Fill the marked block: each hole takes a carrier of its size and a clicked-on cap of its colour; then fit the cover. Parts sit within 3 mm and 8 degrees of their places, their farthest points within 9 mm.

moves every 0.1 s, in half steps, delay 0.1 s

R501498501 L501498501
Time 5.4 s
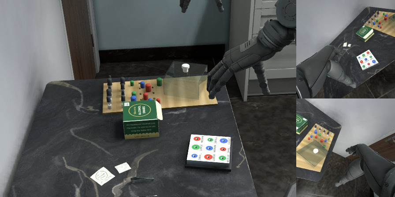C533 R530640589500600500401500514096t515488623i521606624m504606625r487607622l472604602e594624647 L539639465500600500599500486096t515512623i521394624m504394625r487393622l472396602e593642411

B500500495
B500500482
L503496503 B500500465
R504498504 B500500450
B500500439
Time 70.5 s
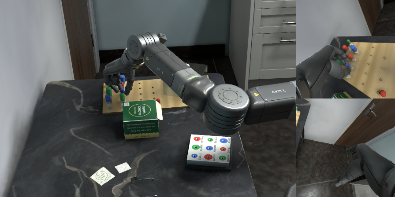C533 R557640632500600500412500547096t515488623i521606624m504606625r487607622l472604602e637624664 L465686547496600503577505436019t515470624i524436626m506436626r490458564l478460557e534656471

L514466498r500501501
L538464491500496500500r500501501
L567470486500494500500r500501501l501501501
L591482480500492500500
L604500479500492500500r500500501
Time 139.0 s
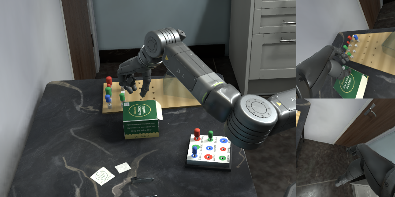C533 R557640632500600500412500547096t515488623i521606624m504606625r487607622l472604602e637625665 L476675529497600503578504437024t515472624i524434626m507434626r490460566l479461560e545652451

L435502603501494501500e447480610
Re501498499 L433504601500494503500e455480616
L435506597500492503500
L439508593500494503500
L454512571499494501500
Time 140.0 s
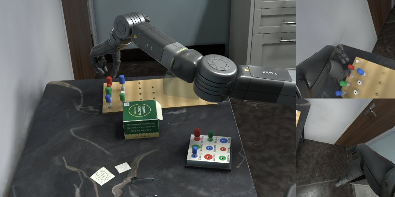C533 R558640632500600500412500547096t515488623i521606624m504606625r487607622l472604602e637624664 L454679563496600503583505444024t515472624i524434626m507434626r490460566l479461560e530648494

hold
hold
L503504497500500503500
L504510496
L503518494500500503500
L502520496t500497500i500503500m500503500
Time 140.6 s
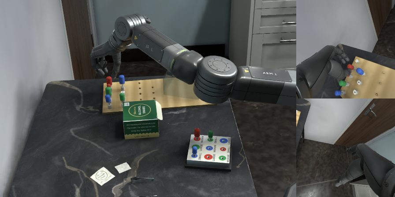C533 R558640632500600500412500547096t515488623i521606624m504606625r487607622l472604602e637624664 L454680563495600503583506444024t515472624i524434626m507434626r490460566l479461560e530648492

L501516499t500495500i500505500m500506500
L503508500t500495500i500505500
L503502500t500495500i500506500m500506500
Lt500496500i500506500m500506500
L503498500t500501500i500502500m500503500
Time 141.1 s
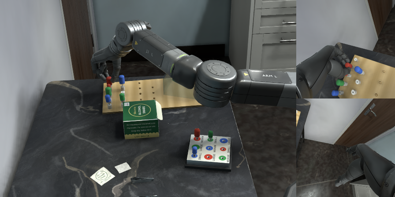C533 R557640632500600500412500547096t515488623i521606624m504606625r487607622l472604602e637624664 L454684563494600503583506444013t515468625i524439626m507440626r490460566l479461560e530650491

Lt500495499i499502499m500502499
Lt501490496i499503498m499503497r500499498l500500498
L503496500t501486496i499505498m499504497r500500497l501500497
L503486500r500500497
L504472499t501489497i499506498m500505498r500500497l501499497
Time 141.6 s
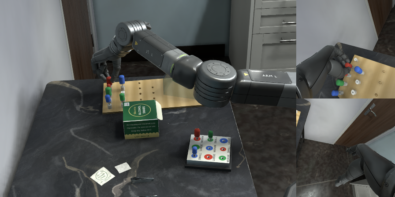C533 R557640632500600500412500547096t515488623i521606624m504606625r487607622l472604602e637624664 L454684563495600503583506444010t515466624i524441625m506441625r490460564l479461558e530650491

L506456495501502501500r500500497e503476509
L512444486500506500500i499507498r500500497l500500498e507474499
L529434464500510500500r500500497l500500498
L547436442500512500500
L558444421500514500500r500499497l500499498
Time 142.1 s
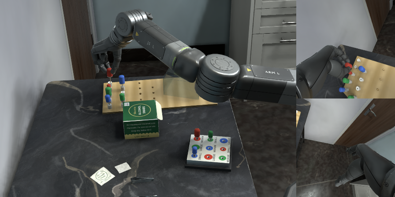C533 R558640632500600500412500547096t515488623i521606624m504606625r487607622l472604602e637624664 L456674560495600503581506441010t515466624i524441626m506441625r490460560l479460554e531645489

L568456412500514500500
L572474407499514499500e533504401
L575486405499514499500r500499499l500499498
L575494405500514497500
L577498403500514497500
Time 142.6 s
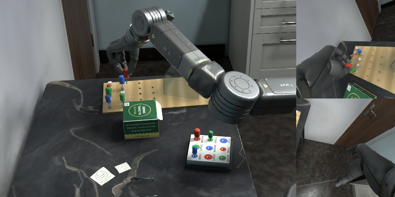C533 R557640632500600500412500547096t515488623i521606624m504606625r487607622l472604602e638623664 L472665539494600503573507432010t515466624i524441626m506441625r490459557l478459552e539645464

L575498405500514497500r499499499
L574498406499512499500
L574498406499512499500
L575498405499514499500
L577496403499514499500
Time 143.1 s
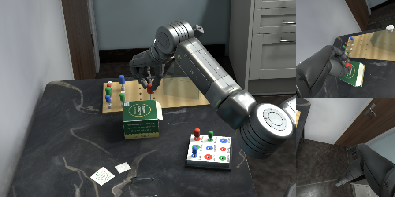C533 R557640632500600500412500547096t515488623i521606624m504606625r487607622l472604602e637624664 L490665515495600504566506425010t515466624i524441626m506441625r490458556l478458551e553653442

L575496405500514497500
L575498405500514497500
L574502406499514499500
L575508405499514499500e571542458
L572514407499514499500e569546465
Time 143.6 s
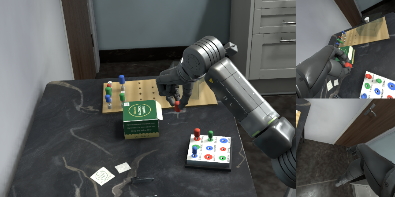C533 R557640632500600500412500547096t515488623i521606624m504606625r487607622l472604602e637624664 L508665491496600504556506418010t515466624i524441626m506441625r489458556l478458551e570662428

Re494504500 L566530413500514497500e570552472
L560540424501514499500e566546479
L543544449500512500500
L523542472499510499500
L509526492
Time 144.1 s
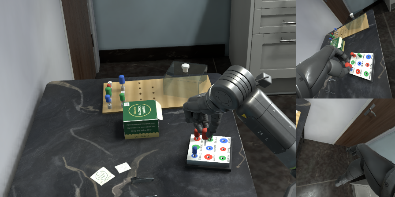C533 R558640631500600500412500547096t515488623i521606624m504606625r487607622l472604602e637624664 L523673471497600505547506412010t515466624i524441626m506441625r489458556l478458551e587674421

hold
hold
hold
L503498500
L503504500
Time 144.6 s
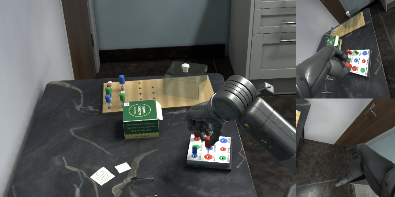C533 R557640632500600500412500547096t515488623i521606624m504606625r487607622l472604602e637624664 L524677470498600505544505411010t515466624i524441626m506441625r489458556l478458551e590675420

L503508500
L506508500
L506508500
L503508500
L501508501
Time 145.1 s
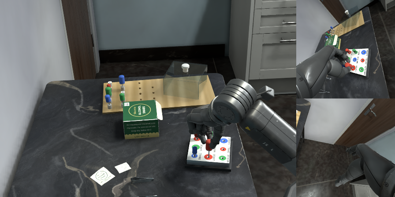C533 R557640632500600500412500547096t515488623i521606624m504606625r487607622l472604602e637624664 L524679470498600504545505411010t515466624i524441626m506441625r489458556l478458551e591675420

L501508501
L503508500
L503508500
L501506501
L501504501i498507498r500499499
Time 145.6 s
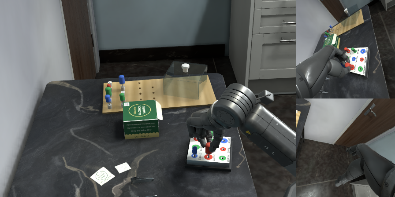C533 R557640632500600500412500547096t515488623i521606624m504606625r487607622l472604602e637624664 L524682470498600504545505411010t515466624i524441626m506441625r489458556l478458551e593676420

L503502500t500495499i499504499m500502500r500499500
L503500500t500499500i501500500m500501500r500501500
Lt500501500i500499500m500499500r500501500
Lt500501500i500498500m500498500
Lt500502500i500498500m500497500
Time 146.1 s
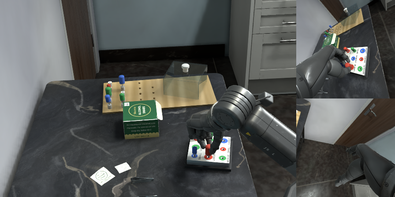C533 R557640632500600500412500547096t515488623i521606624m504606625r487607622l472604602e637624664 L524683470498600504545505411013t515468625i524440626m506440626r490458556l478458551e593676420

Lt500502500i500497500m500497500
Lt500505500i500494500m500495500r500501502l500501503
Lt500503500r500501506
Lt500502500i499497500r500501505l501502506
Ll501501504
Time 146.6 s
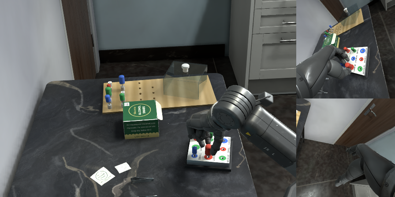C533 R557640632500600500412500547096t515488623i521606624m504606625r487607622l472604602e637624664 L524683470498600504545505411023t515472625i524434626m506435626r490460560l478460553e593676420

Lr500500502l500500502
Lr500500502l500500502
Lr500500502
L503494500r500500502
L503482500r500500502l501500502
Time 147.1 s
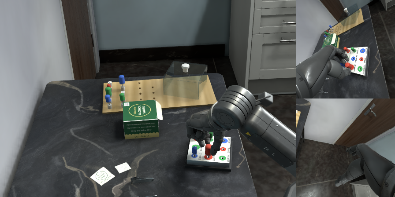C533 R557640632500600500412500547096t515488623i521606624m504606625r487607622l472604602e637624664 L524683470498600504545505411024t515472625i523433626m506434626r490460564l478461558e593676420

L500470503r500500502
L487460518
L472456537t500498499i500502499m500501499
L451468562t500499500
L435484580m500501500
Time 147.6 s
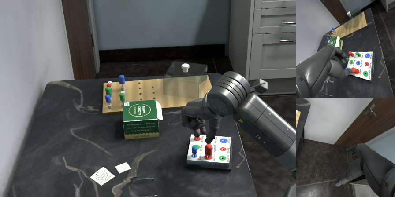C533 R557640632500600500412500547096t515488623i521606624m504606625r487607622l472604602e637624664 L520675475498600505545505411022t515471624i523435625m506435625r490460566l479461560e587673421

L427496588
L426498591
L426498591
L426498591
L425498590e422462557
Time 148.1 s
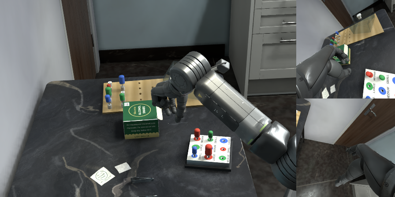C533 R557640632500600500412500547096t515488623i521606624m504606625r487607622l472604602e637624664 L501675497499600504544504411021t515471625i523436625m506435625r490460566l479461560e568662429

L425496590e424462563
L426496591e427462569
L426498591500500503500e430466577
L424498591
L427496588
